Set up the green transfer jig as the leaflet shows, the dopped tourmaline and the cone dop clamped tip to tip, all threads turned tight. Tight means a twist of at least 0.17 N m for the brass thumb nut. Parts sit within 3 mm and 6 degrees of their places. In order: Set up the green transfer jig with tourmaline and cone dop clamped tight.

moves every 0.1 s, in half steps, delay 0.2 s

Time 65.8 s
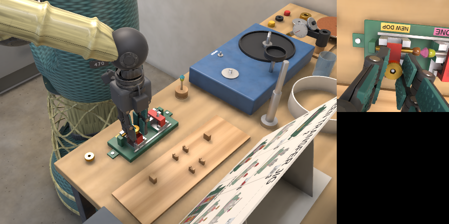C542 R484654403500600500586499550020e373550391

R500496500498614501500
R501496502499616503500
R503496501499614503500
R503496501499598503500
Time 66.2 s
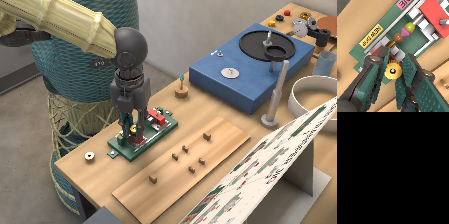C542 R484655403501600500594500467020e379537402

R502496499499576503500
R502496499500544500500
R502496499500518500500
hold
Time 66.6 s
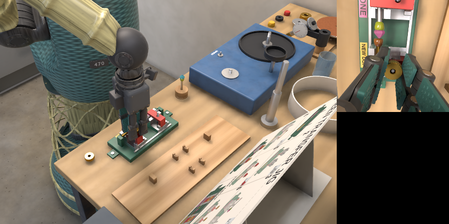C542 R484655403500600500554500416020e387526416

hold
R500500500500500500500
hold
hold
hold
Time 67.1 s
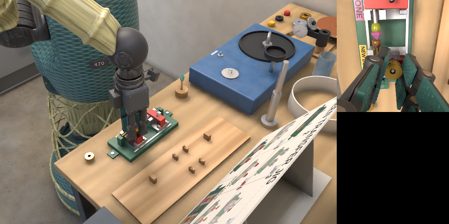C542 R484655403500600500550500413020e388525417

R500500500500498500512
R500498500
R501496502500498500500
R501496502
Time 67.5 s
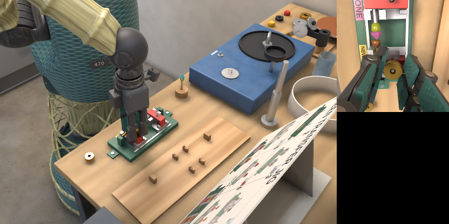C542 R484655403500600500551500414032e388525417

R500498500500488500500
R500500500500446500500
R500502500500404500500
R499502498500386500500
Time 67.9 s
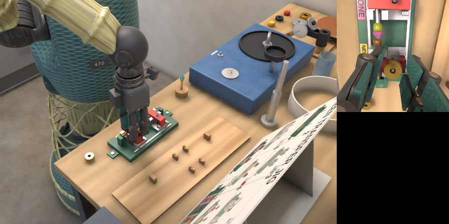C542 R484654403500600500558500419032e387525417

R500500500500384500500
R501500502500384500500
R500502500500384500500
R500502500500386500500
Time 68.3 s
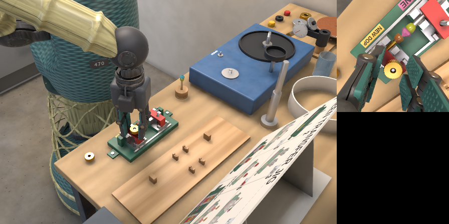C542 R484654403500600500599500490032e379537402

R500500500502388499500
R501500502502390499500
R500502500499390498500
R500502500499390498500
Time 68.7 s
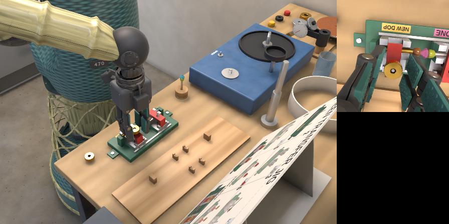C542 R484654403500600500573500569032e373551390

R500500500500390500500
R500500500500390500500
R501502502500394500500
R499502503500396500500
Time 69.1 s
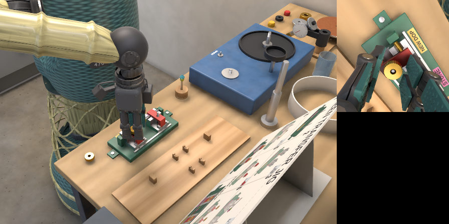C542 R484654403500600500498500600032e370562383

R500500500500396500500
R500500500500394500500
R500500500500394500500
R500502500500394500500e499546479
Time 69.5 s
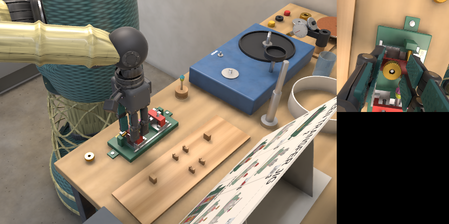C542 R484654403500600500427501568032e368572377

R500500500500396500500
R501500502500396500500
R501500502500394500500
R501502502500394500500
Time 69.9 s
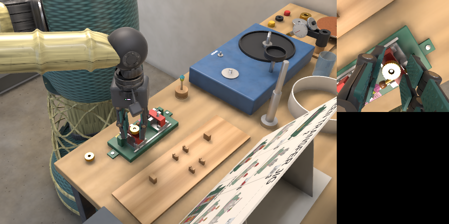C542 R484654403500600500400500496032e368581373

R500500500500394500500e502542485
R500500500500394500500
R500502500500404500500
R501500502500422500479
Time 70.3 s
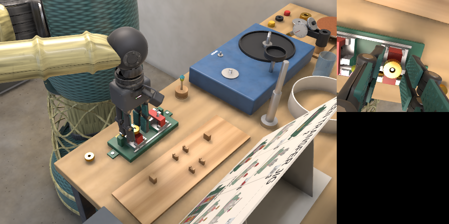C542 R484654403500600500434500425032e368589370

R501500502500450500500
R500500500500480500500
hold
hold
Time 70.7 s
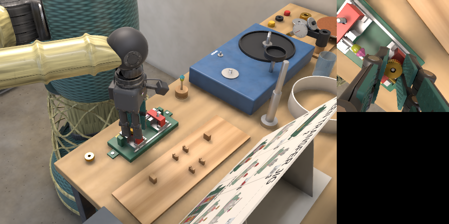C542 R484654403500600500477500403021e368594368

R500500500500528500500
R500500500498570501500
R500500500499598503500e501472509
R500500500501606502500
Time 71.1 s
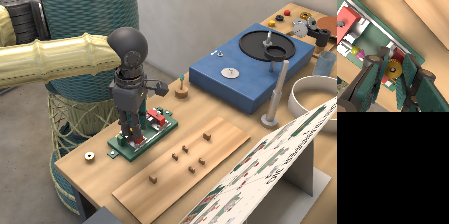C542 R484654403500600500463500407021e368594369

R500500500498606501500
R499500498498606501500
R499500498498608501500e500464514
R499500498498608501500
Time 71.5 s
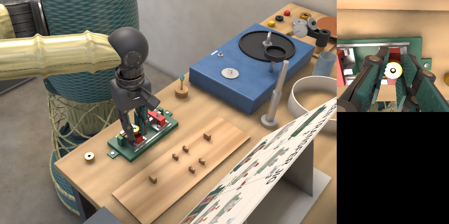C542 R484654403500600500408500460021e368587371

R499500498499608503500
R499500498499606503500
R499500498499606503500
R497500499498608501500e502460518
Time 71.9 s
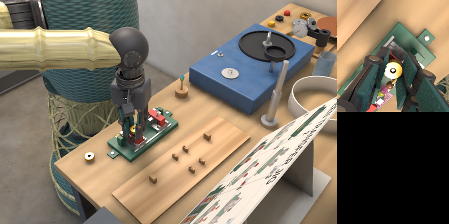C542 R484654403500600500408500538021e368579374

R497500499498608501500
R497500499501608502500
R497498499501606502500
R497498499499606503500
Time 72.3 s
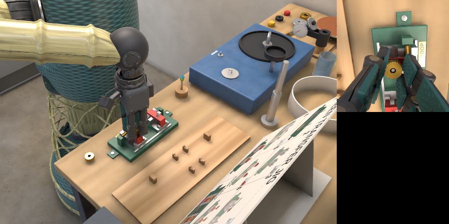C542 R484654403501600500463500593021e369570378

R497498499499610503500
R497498499501612502500
R498498501501612502500
R498498501499612503500e515446538
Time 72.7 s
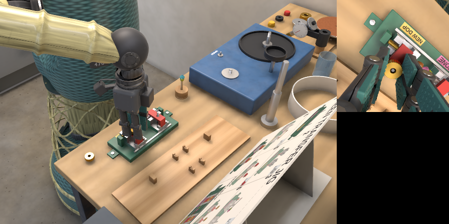C542 R484654403501600500542500591021e371559385

R498498501499612503500
R498498501501612502500
R499498503501614502500
R499498503501614502500
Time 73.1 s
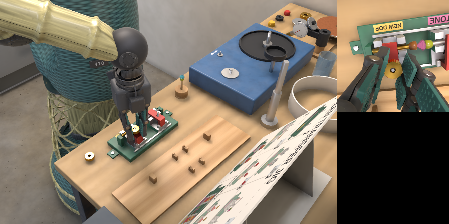C542 R484655403501600500596499529021e374548393

R499498503501616502500
R501496502499614503500
R501496502499596503500
R501496502501576502500
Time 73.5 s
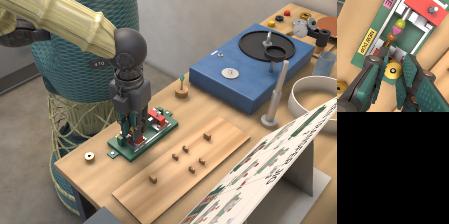C542 R484655403501600500584499446021e380535405

R501496502500542500500
hold
R503496501500502500500
hold
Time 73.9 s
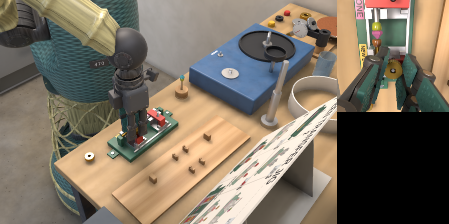C542 R484655403500600500552500414021e387526415

R501500502
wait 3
R501500502500500500511
R501498502
R501496502500498500500
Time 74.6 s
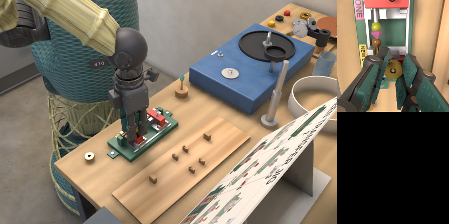C542 R484655403500600500551500414021e387526416

hold
R500500500500498500500
R500500500500464500500
R500500500500418500500
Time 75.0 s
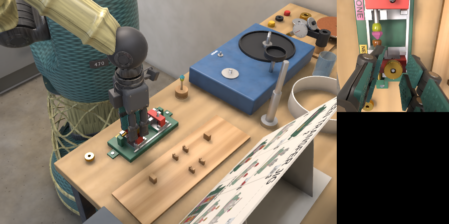C542 R484654403500600500551500414032e387526416

R499502498500390500500
R499502498500386500500
R501500502500386500500
R501500502500384500500
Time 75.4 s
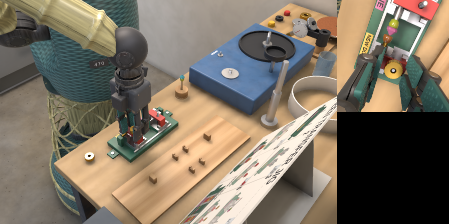C542 R484654403500600500587500451032e381534406

R500502500500386500500
R500502500500388500500
R500500500500388500500
R500500500502390499500
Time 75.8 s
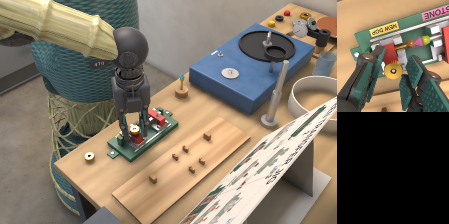C542 R484654403500600500594500534032e374547393

R500502500502392499500
R500502500500392500500
R501500502500394500500
R501500502500394500500
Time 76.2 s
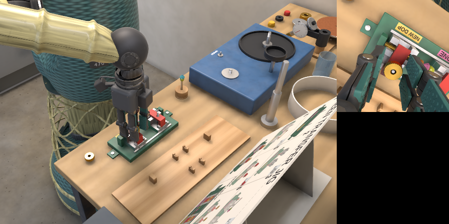C542 R484654403500600500537500593032e370560384

R500500500500394500500
R500500500500394500500
R500500500502394499500
R500502500502394499500
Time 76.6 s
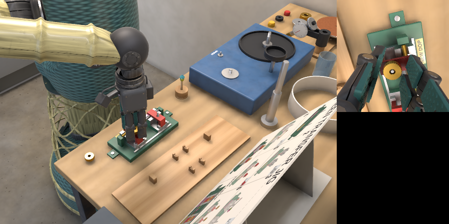C542 R484654403500600500459500591032e369569379

R500502500500394500500e496546479
R501500502500394500500
R501500502500394500500
R500500500500396500500
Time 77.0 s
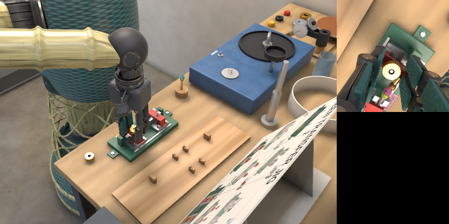C542 R484654403500600500406500534032e368579374

R500502500500396500500
R500500500500394500500
R501500502502394499500e500540486
R501500502502398499500
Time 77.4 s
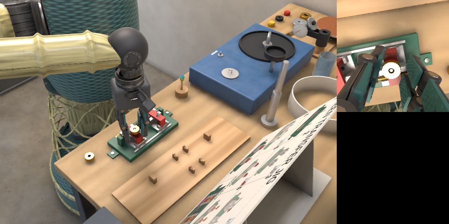C542 R484654403500600500410500457032e368587371

R500502500500414500500
R500502500500434500479
R501500502500464500500
hold
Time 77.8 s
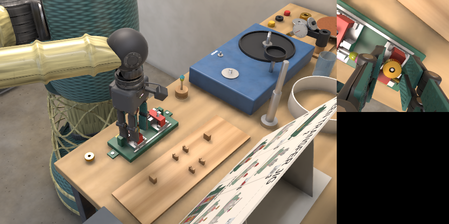C542 R484654403500600500462500407032e368594369

hold
R497500499500510500500
R497500499498550501500e498488504
R497500499498588501500
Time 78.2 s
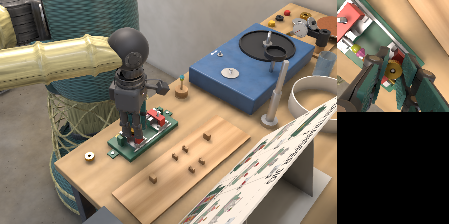C542 R484654403500600500478500403021e369595368

R497500499500606500500
R497500499501608502500
R497498499501608502500e499466513
R497498499499610503500
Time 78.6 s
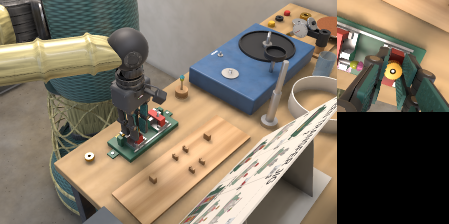C542 R484654403501600500431500428020e368591370

R497498499499610503500
R497498499499608503500e500462514
R497498499499608503500
R497498499499608503500
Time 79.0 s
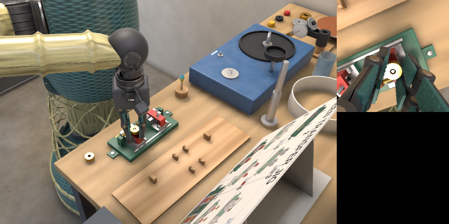C542 R484655403501600500400501499020e368583373

R497498499499608503500
R497498499501608502500
R497498499501610502500e504458521
R497498499499610503500
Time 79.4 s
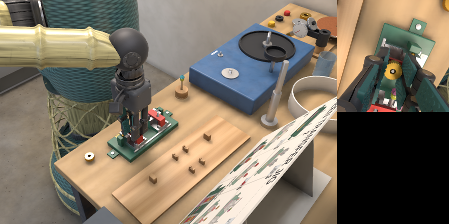C542 R484655403500600500429500571020e368574376

R497498499499608503500
R497498499501608502500
R497498499501612502500e510452531
R498498501501614502500
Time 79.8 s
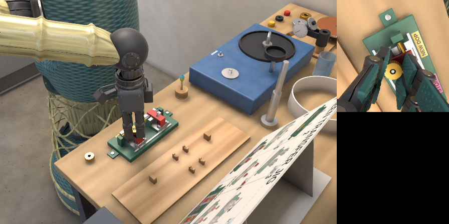C542 R484655403500600500502500600020e370564381

R498498501499614503500
R498498501499614503500
R498496501501614502500
R498496501501614502500
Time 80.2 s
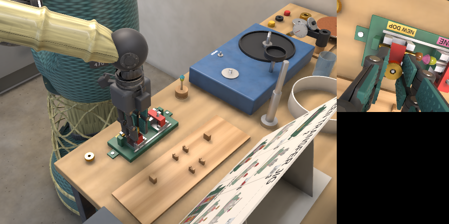C542 R484655403501600500575499567020e372553389

R498496501499618503500e527440554
R500496500499620503500
R500496500501620502500
R500496500501608502500
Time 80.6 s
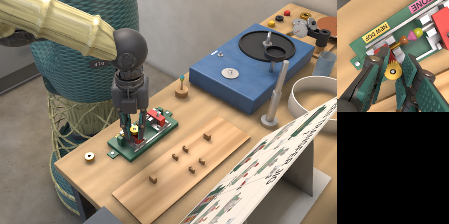C542 R484655403501600500599499488020e377541399

R500496500499586503500
R500496500499558503500
R500496500499528503500
R500496500500508500500
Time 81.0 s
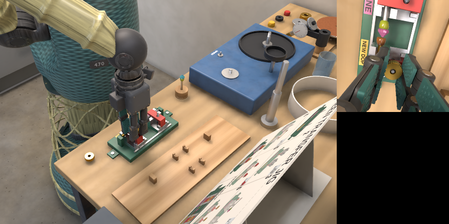C542 R484655403501600500562500421020e384529412

hold
R500496500500500500500
R500496500500500500511
hold
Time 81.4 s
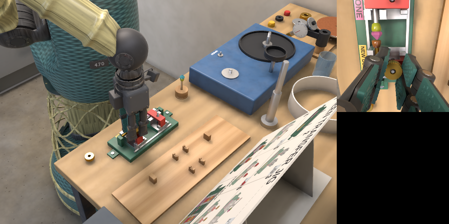C542 R484655403500600500551500414020e386527414

hold
hold
R500500500500478500500
R500500500500436500500
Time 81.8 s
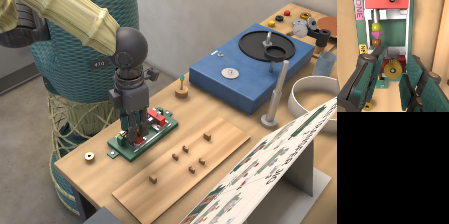C542 R484654403500600500551500414031e386527414

R498502501500404500500
R500502500500392500500
R500500500500390500500
R500500500500390500500
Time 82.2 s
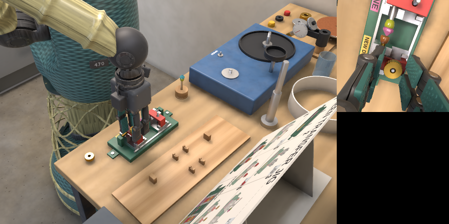C542 R484655403500600500582500443031e381534406

R500502500500390500500
R501502502500388500500
R501500502500388500500
R498500501500390500500
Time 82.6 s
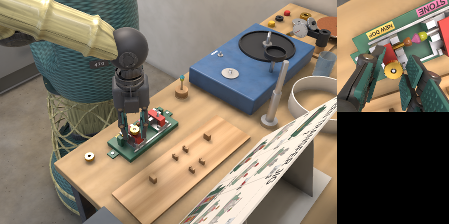C542 R484654403500600500598500522031e375547394

R498502501500390500500
R500502500500390500500
R500500500502392499500
R500500500502392499500
